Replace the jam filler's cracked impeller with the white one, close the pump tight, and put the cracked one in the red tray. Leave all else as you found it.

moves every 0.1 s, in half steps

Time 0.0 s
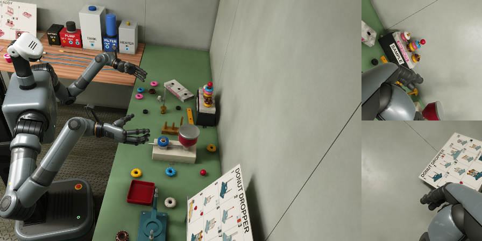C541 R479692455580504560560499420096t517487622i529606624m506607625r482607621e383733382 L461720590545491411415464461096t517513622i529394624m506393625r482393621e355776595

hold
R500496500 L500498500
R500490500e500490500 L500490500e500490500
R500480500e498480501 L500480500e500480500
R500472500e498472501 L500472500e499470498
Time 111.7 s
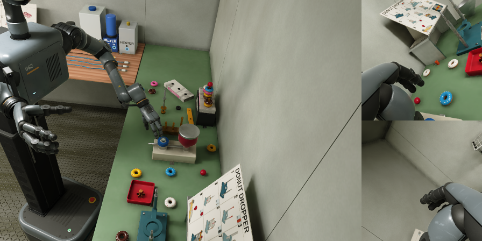C541 R437629381600504500501499400096t517487622i529606623m506607625r482607621e317670380 L493750505525596486440527575089t517506624i528401625m506401625r487460567e410695599

L467490493490468489500
L473490495492472490500e411558454
L487496499496484495500
hold
hold
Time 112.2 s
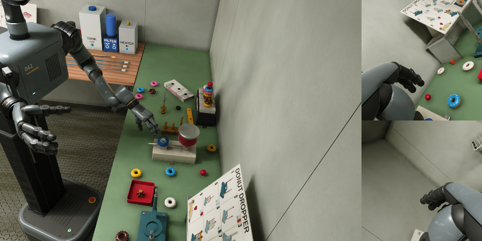C541 R437629381600504500501499400096t517487622i529606623m506607625r482607621e317670380 L486747504535593485427537558089t517506624i528401625m506401625r487460567e393707591

hold
hold
hold
hold
hold
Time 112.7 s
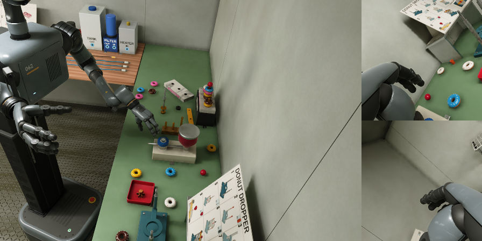C541 R437629381600504500500499400096t517487622i529606623m506607625r482607621e317670380 L487747504535593485427536558089t517506624i528401625m506401625r487460567e393707591

hold
hold
hold
hold
hold
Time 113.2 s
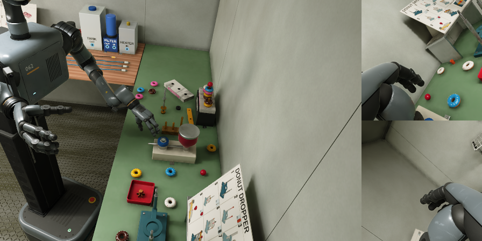C541 R437629381600504500500499400096t517487622i529606623m506607625r482607621e317670380 L487747504534593485427536558089t517506624i528401625m506401625r487460567e393707591

hold
hold
hold
hold
hold
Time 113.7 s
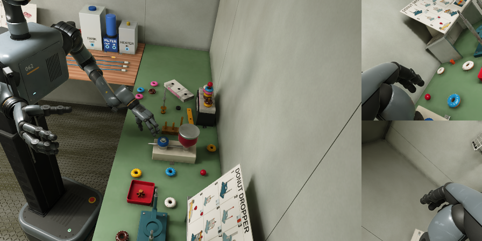C541 R437629381600504500500499400096t517487622i529606623m506607625r482607621e317670380 L487747504534593485427536558089t517506624i528401625m506401625r487460567e393707591

done
